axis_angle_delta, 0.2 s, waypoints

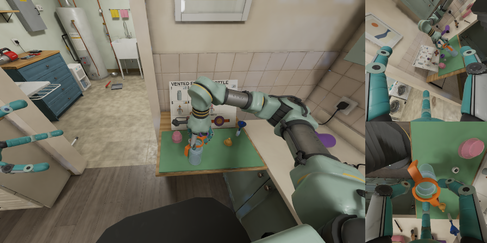R 441 -170 161, 0 0 -100, 78 -63 0, 54, tips 0 -34 146, 31 17 146, -30 17 146. L 402 265 357, 23 -97 -7, -91 -19 -37, 142, tips 0 82 147, 71 -41 147, -71 -41 147. Base. Camera 107 -19 593, 73 -19 -66, -25 -97 0

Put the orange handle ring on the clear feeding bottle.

right position: 0.0 -0.2 -0.5; rotation: -0.91 -0.41 -0.01 0.7; gripper: 3.9; thumb: 0.0 1.1 -0.3; index: -1.6 -0.9 -0.6; middle: 1.6 -0.7 -0.5
left position: 0.0 0.0 0.0; rotation: 0.67 -0.74 0.06 0.1
base: 0.0 0.0 0.0
